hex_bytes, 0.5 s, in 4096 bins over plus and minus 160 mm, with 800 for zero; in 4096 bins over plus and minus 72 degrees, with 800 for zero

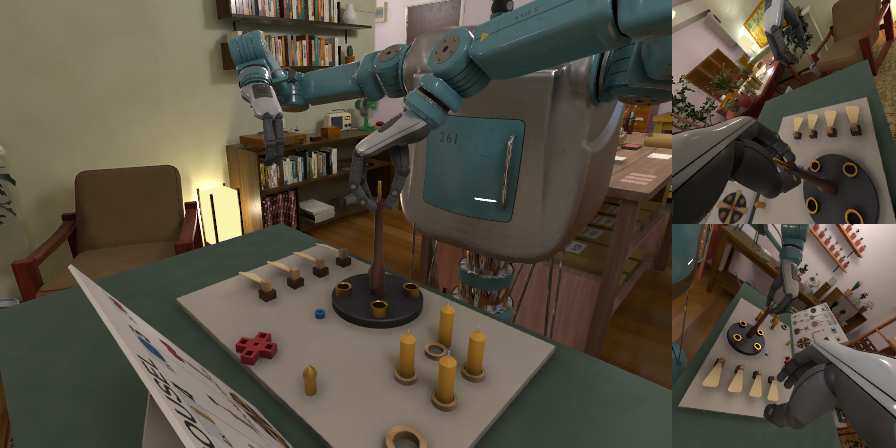R -127 151 780, 0 100 0, 30 0 -95, 35, tips 15 22 124, 21 72 125, 4 72 125. L 65 188 590, 1 100 -1, 100 -1 -8, 12, tips 16 -32 124, 24 -60 126, 6 -58 125. Base. Camera 382, -1 36 93, 100 2 0

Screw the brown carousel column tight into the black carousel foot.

800800800800800800A188008008008008008008008008008077F97FC80B7FAC95FFF800800800800800800800800800800800800
